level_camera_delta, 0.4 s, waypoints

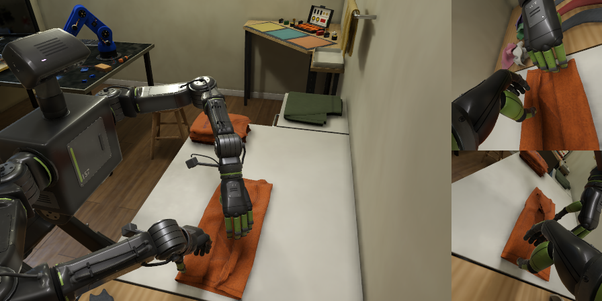R -111 704 547, -1 100 0, 31 0 95, 43, tips 15 18 124, 21 76 125, 4 76 125, -13 76 122, -28 78 110. L -1 681 632, -1 100 -1, -17 1 99, 40, tips 15 -19 125, 21 -74 125, 3 -74 126, -13 -75 122, -27 -77 109. Base. Camera 776, -1 56 83, 100 2 0

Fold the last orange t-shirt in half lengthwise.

R500500500500500500499t500500500i500499500m500500500r500500500l500500500 L498527381500554500502t500502500i500499500m501498500r500499500l500498500 B500500500
